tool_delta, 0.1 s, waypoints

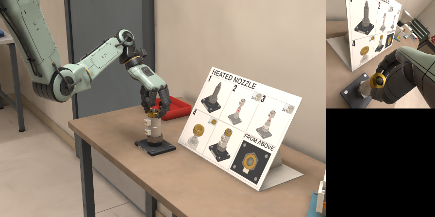R -35 571 1543, 0 100 0, 78 0 -63, 42, tips 21 25 149, 31 86 150, 8 86 150, -13 52 67. Camera 1561, 0 34 94, 100 1 0

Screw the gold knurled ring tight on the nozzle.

R500500500501501471509t499494500i500506500m500506500r500499503
